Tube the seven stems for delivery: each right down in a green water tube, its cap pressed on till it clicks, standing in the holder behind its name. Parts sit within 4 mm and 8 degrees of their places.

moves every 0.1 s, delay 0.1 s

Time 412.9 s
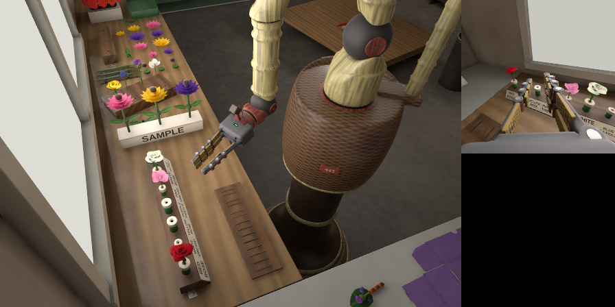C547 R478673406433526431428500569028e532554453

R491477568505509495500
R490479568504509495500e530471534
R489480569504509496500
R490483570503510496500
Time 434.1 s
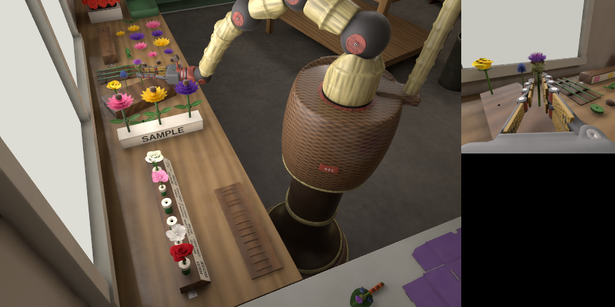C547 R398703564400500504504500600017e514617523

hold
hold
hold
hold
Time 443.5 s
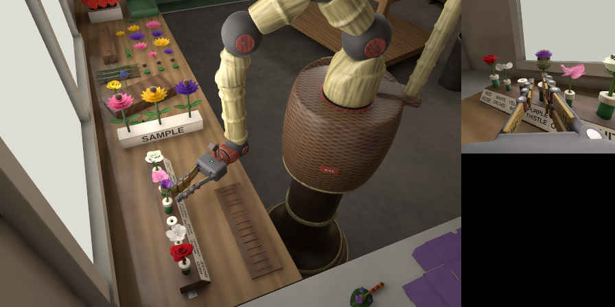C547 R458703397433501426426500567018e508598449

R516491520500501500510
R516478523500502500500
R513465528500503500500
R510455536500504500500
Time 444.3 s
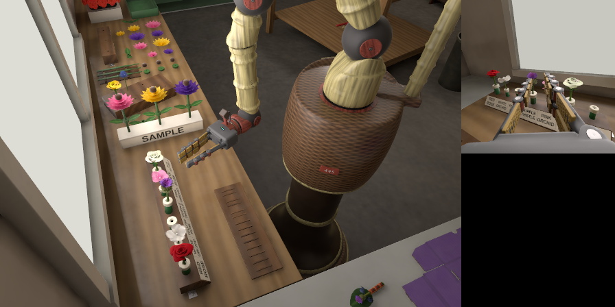C547 R465684417429503430430500571028e516576468

R490464561500505500500
R487468562500506500500
R485473564500506500500
R483477565500506500500
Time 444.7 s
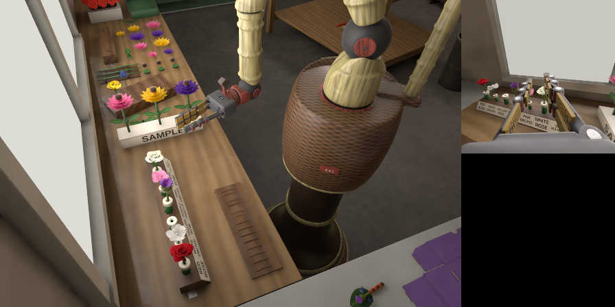C547 R462668444423504436436500577028e524562485

R481481566500506500500
R479485565500507500500
R477490565500508500500
R476494564501508500500
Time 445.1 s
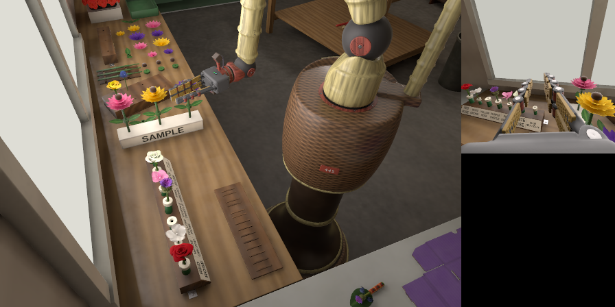C547 R454661470418504442442500582028e530556498

R474499564501508499500
R472502563501509499500
R471507561500509499500
R470511559500509500500
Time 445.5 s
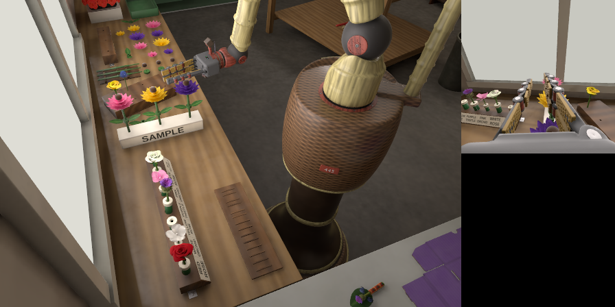C547 R443660496413505451451500587028e531558508

R469516557501510500500
R467520556501511500500
R466524553501511499500
R466528551500511499500
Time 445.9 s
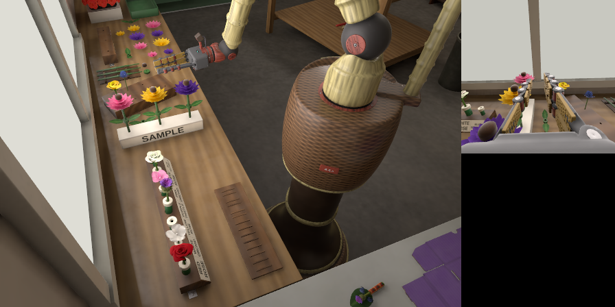C547 R433666517408505460460500592028e528568516

R465532547500511499500
R464536543500511499500
R463539539501512499500
R463542534501512499500
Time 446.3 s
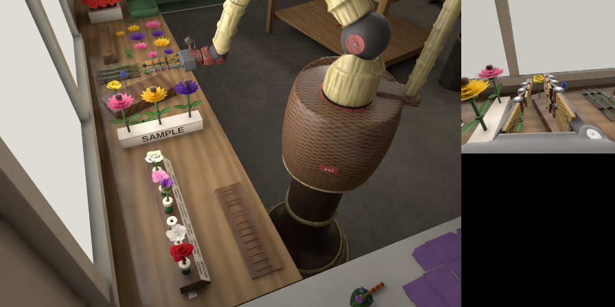C547 R418678537404506472472501596028e522584522

R466541526501511499500
R470537518500510500500
R476530510500509500500
R481525504500507499500
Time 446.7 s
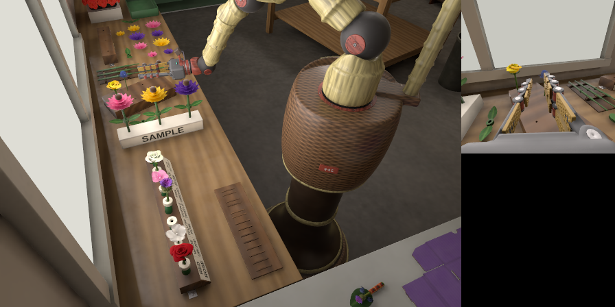C547 R402696552401506486486500599028e516604523

R486518501501505499500
R490512499501504499500
R494507498
R497502498500502500500
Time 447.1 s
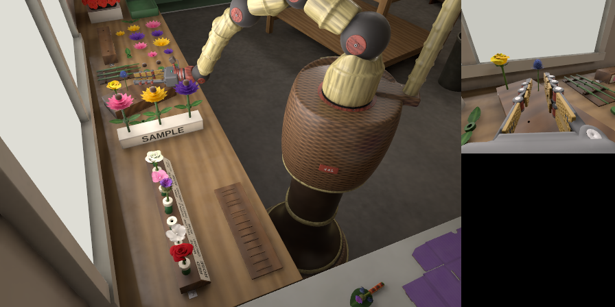C547 R396704554400507493493500600028e513614521

hold
hold
hold
hold
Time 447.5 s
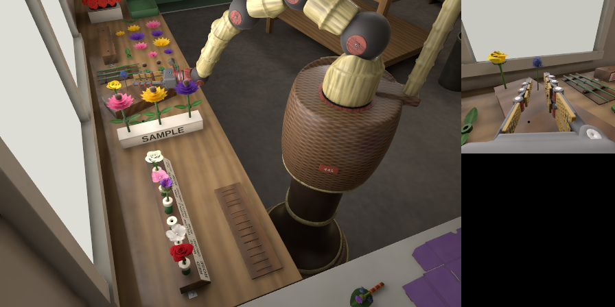C547 R395705554400507495495500600028e512615520

hold
R500498497
hold
R500498497
R501498498
hold
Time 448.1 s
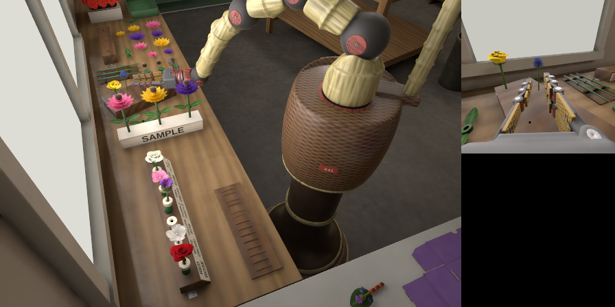C547 R395706553400507495495500600028e512614520

hold
R493497499500500500487
R485497499
R478497498
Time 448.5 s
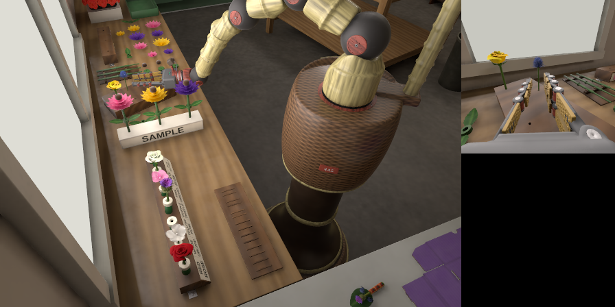C547 R393705553400507495495500600028e512615520

R478499498
R480498498
R485498498
R492497498
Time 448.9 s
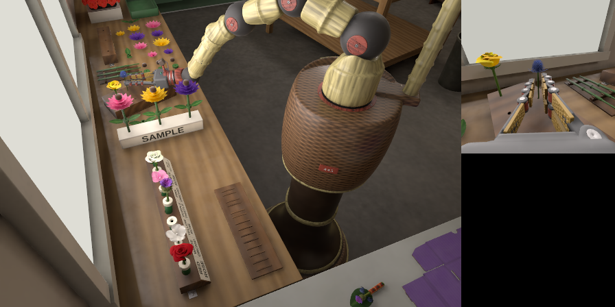C547 R384706553400507495495500600015e509619518

hold
hold
R502498499500500500485
hold
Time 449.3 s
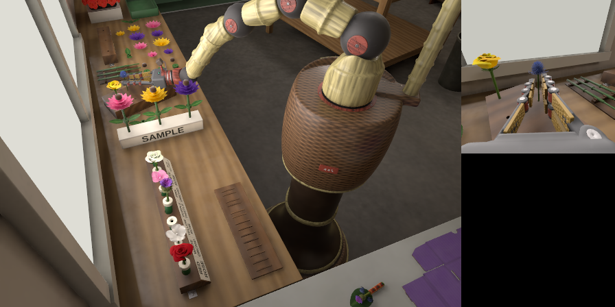C547 R383705553400507495495500600015e508620517

hold
hold
hold
hold
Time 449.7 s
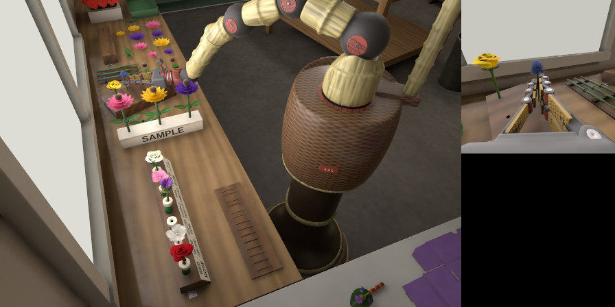C547 R383705553400507495495500600003e508620517

hold
hold
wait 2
R501487498
R501475498
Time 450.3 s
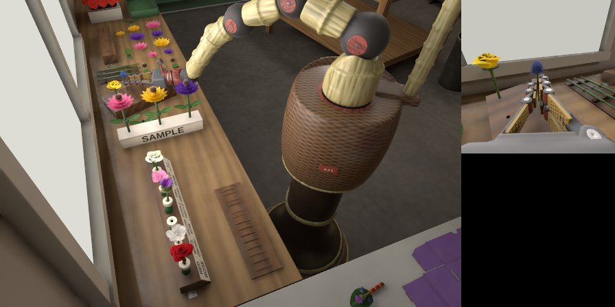C547 R383705553400507495495500600002e508620517

R500463499
R501460498
R503451494501497500500
R505442487501496500500
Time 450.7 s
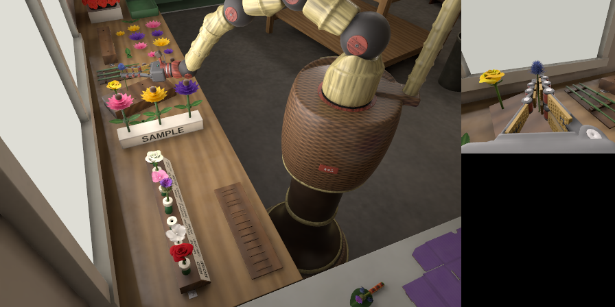C547 R383694553400507495495500600002e508609517

R510437477500494500500
R515439466500493500500
R519444456500492500500
R522451450500492500500
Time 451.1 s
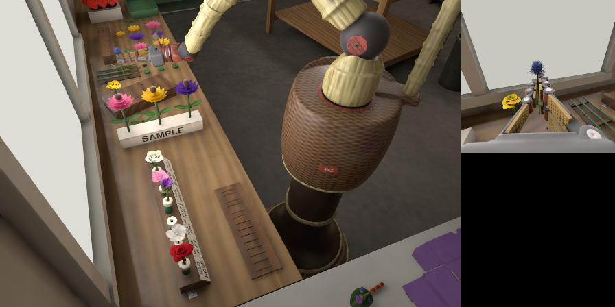C547 R386674547401507490490500600002e511585514

R524459444500492500500
R526465441500492501500
R527471438500492501500
R528477436499491501500e512473474
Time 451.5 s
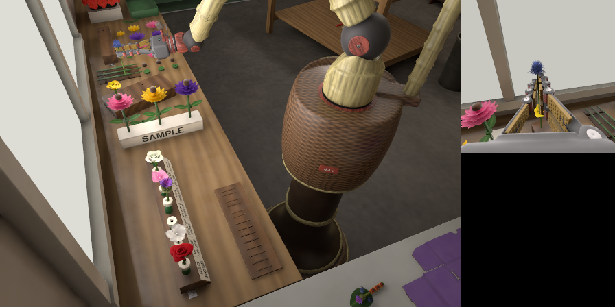C547 R396655525402508481480500598002e517565506

R528483435499491500500e512479474
R529489434500491500500
R530494433500492500500
R530500433500492501500
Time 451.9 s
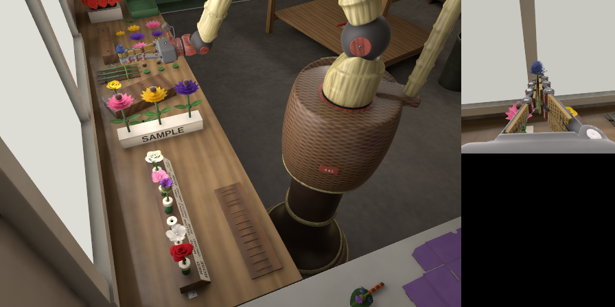C547 R407648500405508471471500596002e523553495

R529506434500492501500
R529513435500491500500
R528519437499491500500
R527525439499491500500
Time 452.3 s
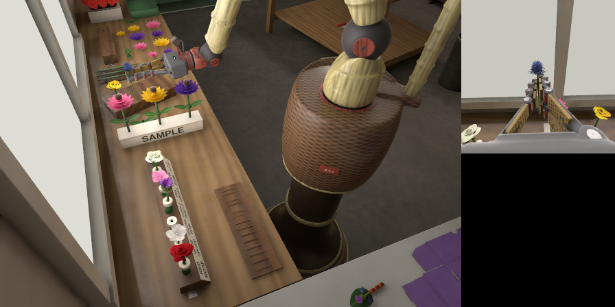C547 R417649477407507463463499593002e525550485

R525533443500492500500
R522539449500492501500
R517542460500493501500
R512540472500494500500
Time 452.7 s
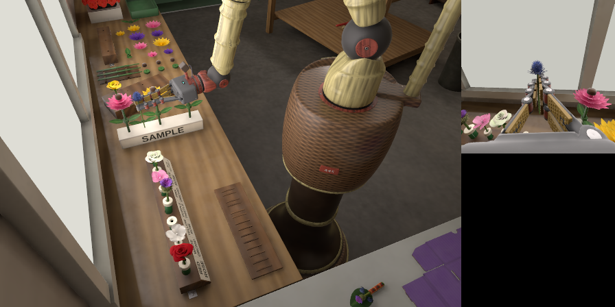C547 R428663451413507452452500588002e520558477

R507533484500496500500
R505527491500497500500
R503519496
R502513498500499500500
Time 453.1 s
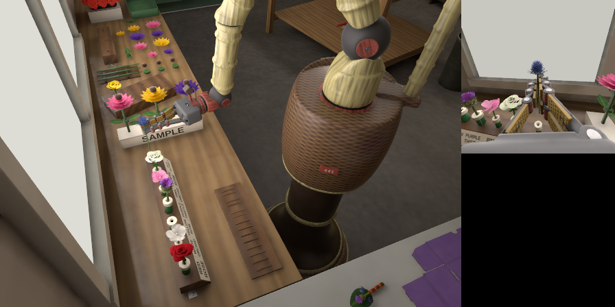C547 R431677443416507447446500584002e514571475

R502506499
hold
hold
hold
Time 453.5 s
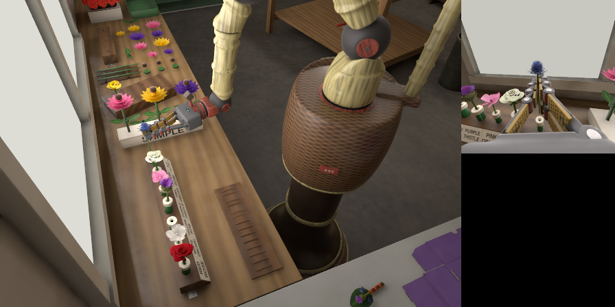C547 R431681442416507446446500584002e512575475

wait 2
R501499503
hold
R502498503
hold
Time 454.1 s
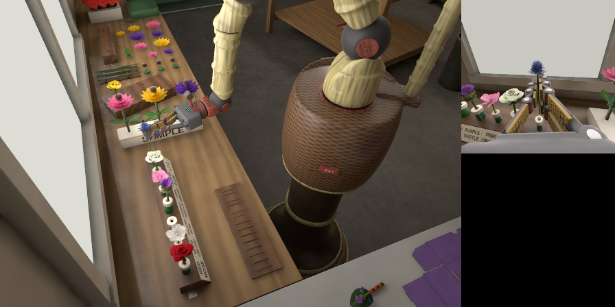C547 R431682442416507446446500584002e512575475

hold
hold
R502503500500500499500
R503508500500500498500
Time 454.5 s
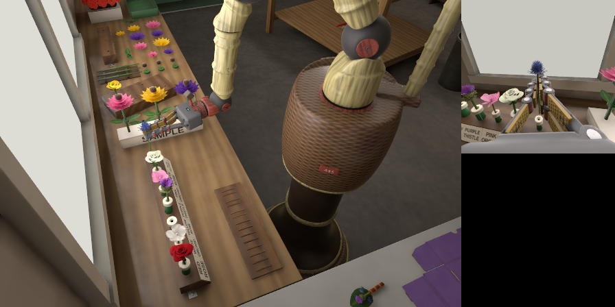C547 R431681442416507446446500584002e512575475

R504511501
R503510501
R502509501
R501507500
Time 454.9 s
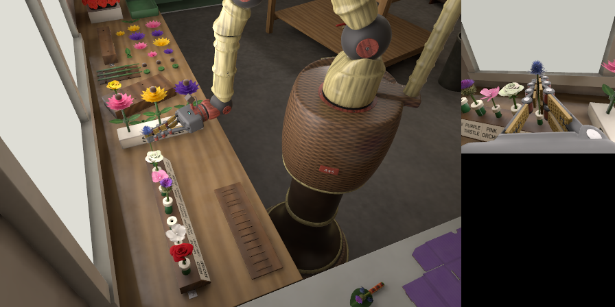C547 R432686442416508446446501584002e511578476

R501504501501500500500
hold
hold
hold
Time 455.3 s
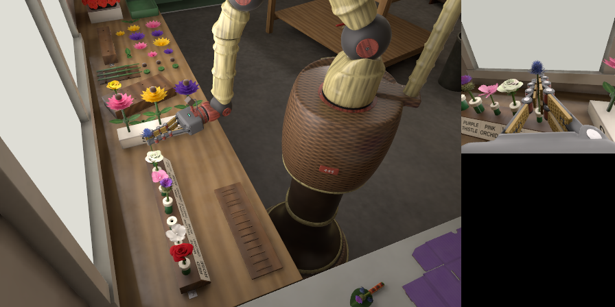C547 R432688443416509446446500584002e511580476

R501507500
R501516500
R502523500
R501523501
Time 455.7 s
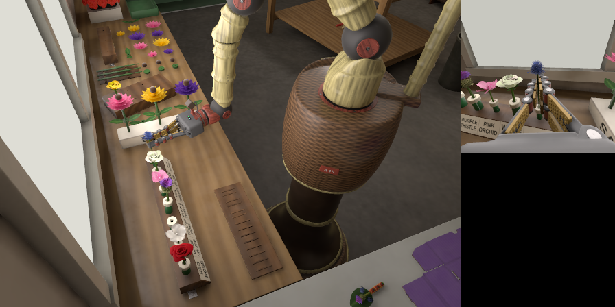C547 R432691442417509446445500584002e510583476

R502519501
R502513501
R502509501
R501508501
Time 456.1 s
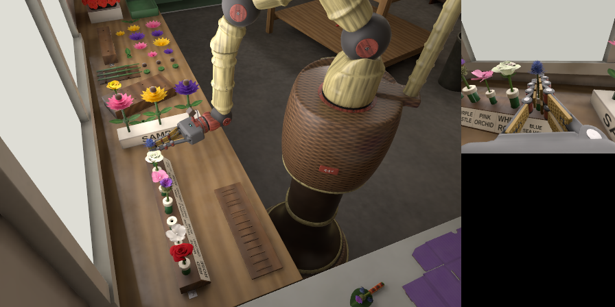C547 R432700442416509446446500584002e508591477

R501505501
hold
hold
hold
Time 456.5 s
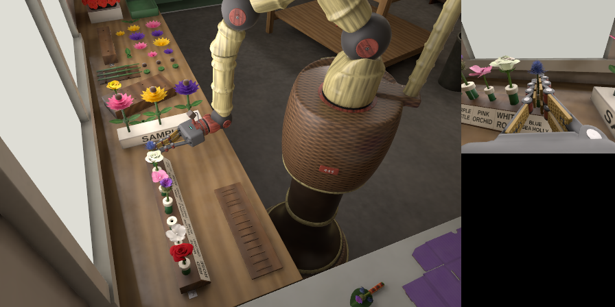C547 R432703443416509446446500584002e507594477

hold
R501498500500500500526
hold
hold
hold
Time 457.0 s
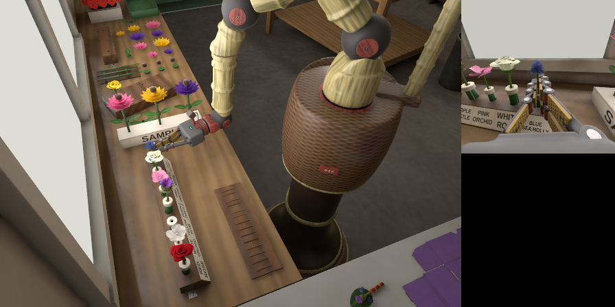C547 R432703442416509446446500584002e507593476

hold
hold
hold
hold
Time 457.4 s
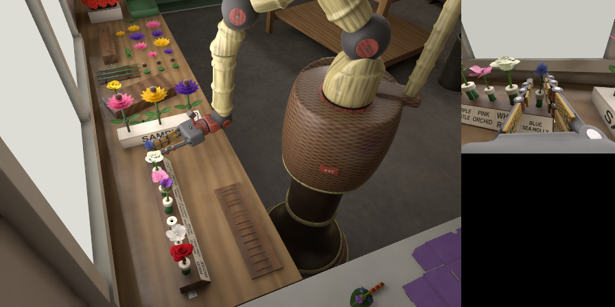C547 R432703442416509446446500584025e507593476

hold
R502503501
R502507501
R503507499
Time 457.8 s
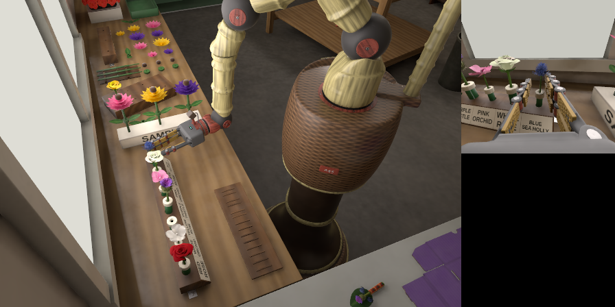C547 R432704442416509446446500584032e507594477

R504502498
R511499503
R519497511
R525495518
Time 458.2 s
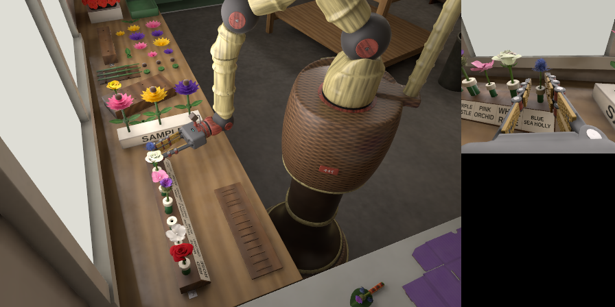C547 R435705443416509446446500584032e507596477

R525491519499500500496
R522476519500501499500
R519461519501501498500
R517447524503502496500
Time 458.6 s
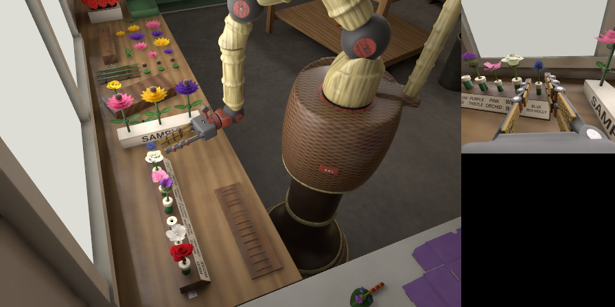C547 R444700450416510447447500585032e511591483

R519443531504503494500
R517442539505503491500
R514445545506503490500
R508450552506504490500
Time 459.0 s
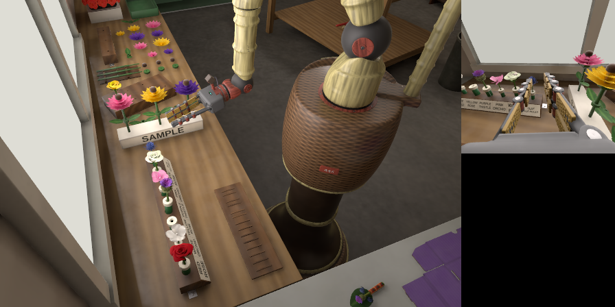C547 R451678463415522452450500587028e523564489

R504457557505505490500
R496466562504505491500
R488475565503504493500
R479487566502504497500
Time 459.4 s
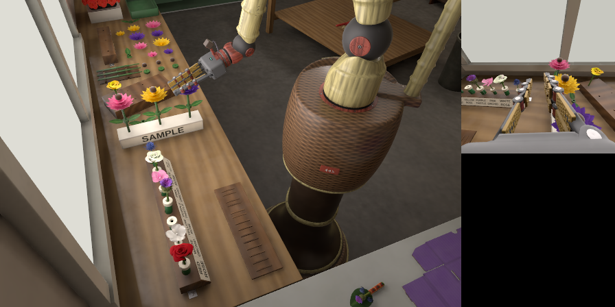C547 R452664483416535458456500590028e538541494

R471497564500505500500
R464509558499505504500
R459517552498505507500
R456526545497504510500
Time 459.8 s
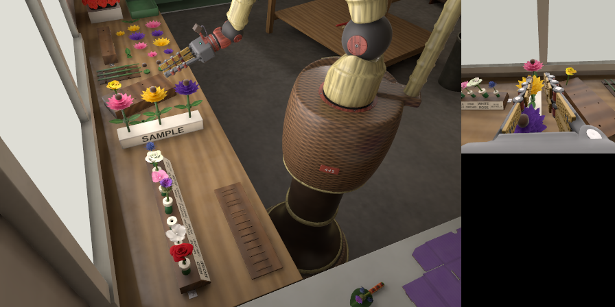C547 R441663508414536463461501592028e536544505

R454530539496504511500
R453534531496504512500
R454535524496504512500
R455536517497504512500
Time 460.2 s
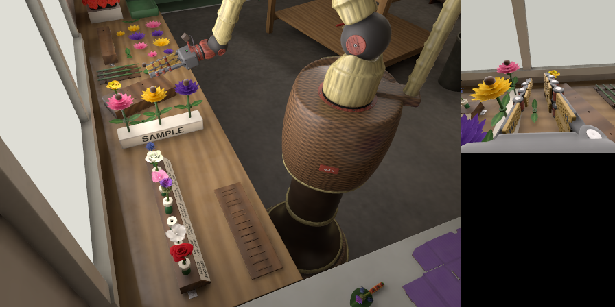C547 R420677526409520465464501593028e524568517

R457536512497504511500
R459535507497503509500
R463533503498503507500
R468528499499503505500
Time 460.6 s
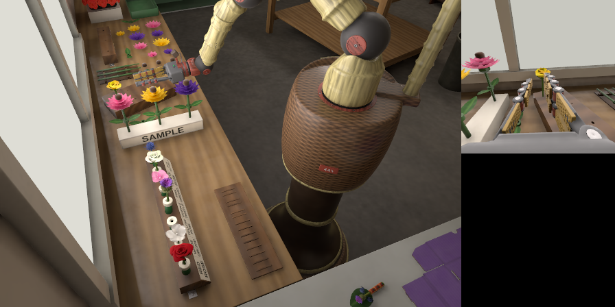C547 R405690531406507466466501594028e514596520

R475522496499503504500
R481515495
R487511495
R492506496500501501500
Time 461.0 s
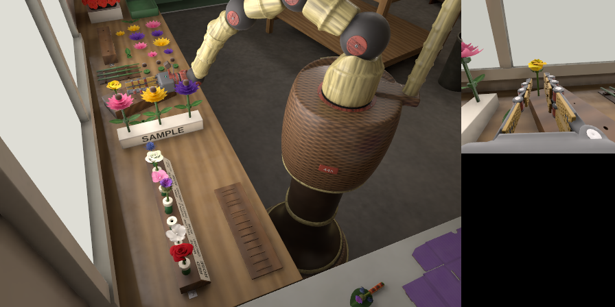C547 R393701531405501468468500595028e510614518

R497502498
hold
hold
hold
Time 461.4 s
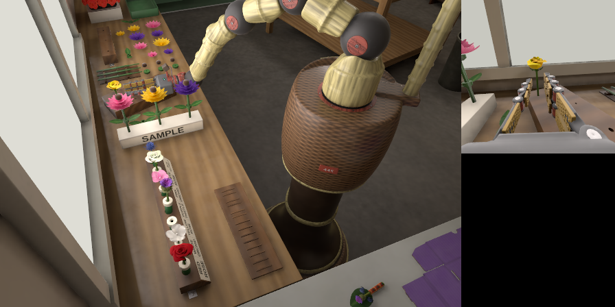C547 R392702531405500469469500595028e509617517

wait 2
R500498498
R500498497
hold
R501498497
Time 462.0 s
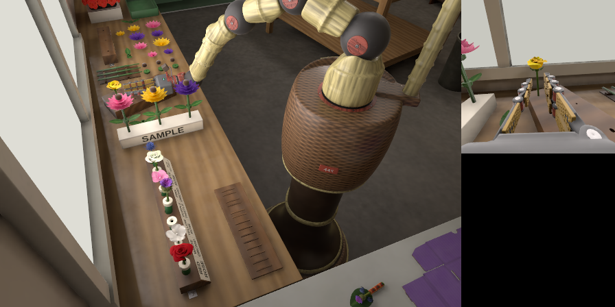C547 R391702530405500469469500595028e509617517

hold
hold
R494498496500500500489
R486498493
